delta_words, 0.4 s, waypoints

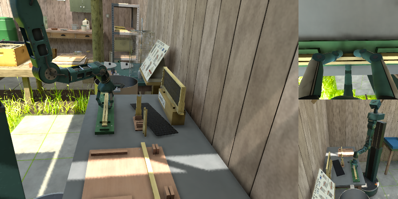R -222 517 1124, 1 100 -2, -36 -2 -93, 33, tips 0 -26 152, 22 13 153, -21 12 154. Base. Camera 554, 2 38 92, 100 -5 0

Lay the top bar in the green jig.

R down 12 close 15t500505498i494496498m513493494 B500500500
